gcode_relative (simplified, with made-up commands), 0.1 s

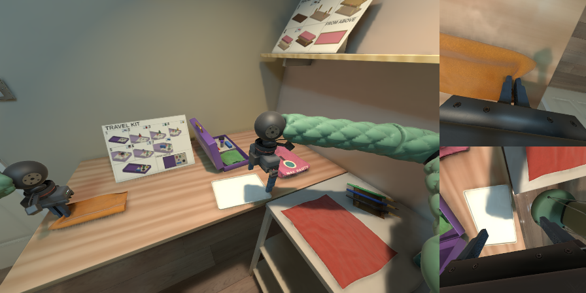R 520 -219 152, 0 0 -100, -98 -20 0, 110. L 571 534 14, 0 0 -100, -20 98 0, 7. Base. Camera 146 -12 544, 83 -13 -54, -15 -99 0

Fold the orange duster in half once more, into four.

T2 G91 G1 X0.0 Y-0.3 Z5.0 A0.0 B0.0 C0.0 S6.5
